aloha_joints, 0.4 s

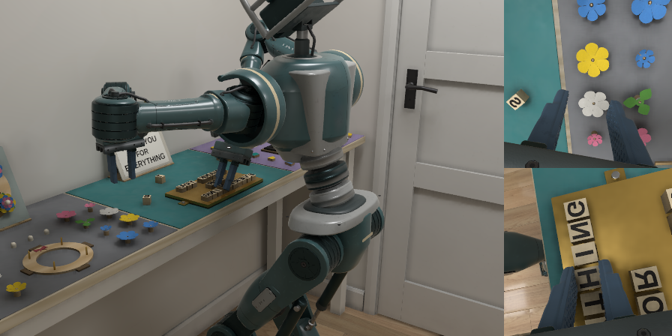R joints 113 12 -134 133 -134 23 -125, 262 30 36, 0 50 -87, 100 0 0, 23. L joints 110 76 -109 124 -86 88 -148, 356 319 125, 0 0 -100, 26 97 0, 40. Torso joints 348. Base. Camera -713 1284 609, 54 -78 -31, -82 -57 0
[1.914, 1.334, -1.902, 2.173, -1.500, 1.527, -2.582, 0.36, 1.965, 0.201, -2.340, 2.314, -2.342, 0.401, -2.179, 0.21, 0.348, 0.000, 0.000, 0.000]

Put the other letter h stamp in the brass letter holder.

[1.911, 1.334, -1.904, 2.173, -1.503, 1.523, -2.581, 0.36, 1.914, 0.221, -2.330, 2.303, -2.342, 0.432, -2.220, 0.33, 0.349, 0.000, 0.000, 0.000]
